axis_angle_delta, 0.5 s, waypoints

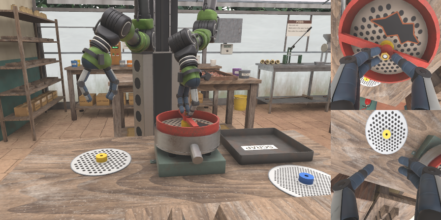R 274 -491 1033, 0 0 -100, 4 100 0, 50, tips 0 -34 146, 12 33 147, -12 33 147. L 406 -229 972, -8 2 -100, 97 -23 -8, 21, tips 0 20 146, 12 -19 146, -12 -19 147. Base. Camera 1016 -774 1189, -78 57 -26, 59 81 0

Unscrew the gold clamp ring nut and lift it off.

right position: 0.0 0.0 0.0; rotation: -0.05 1.00 -0.07 0.1; gripper: 5.0; thumb: 0.0 0.0 0.0; index: 0.0 -0.1 0.0; middle: 0.0 -0.1 0.0
left position: 0.0 0.0 -0.2; rotation: 0.01 0.02 -1.00 7.3; gripper: 1.1; thumb: 0.0 -0.6 0.0; index: 0.0 0.4 0.0; middle: 0.0 0.5 0.0
base: 0.0 0.0 0.0
